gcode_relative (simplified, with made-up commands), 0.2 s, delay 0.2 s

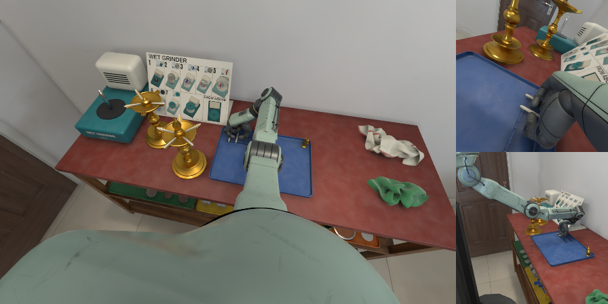R 629 271 12, -20 -5 -98, -28 96 0, 5, tips 22 39 129, 24 74 131, 8 52 89, -13 49 80. Base. Head 28 57. Camera 92 33 784, 48 26 -84, 47 -88 0

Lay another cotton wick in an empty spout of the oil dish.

G91 G1 X0.0 Y0.0 Z0.0 A0.0 B0.0 C0.0 S0.0
M100 (thumb) 0.5 1.4 0.0
M100 (index) 1.2 -3.4 0.2
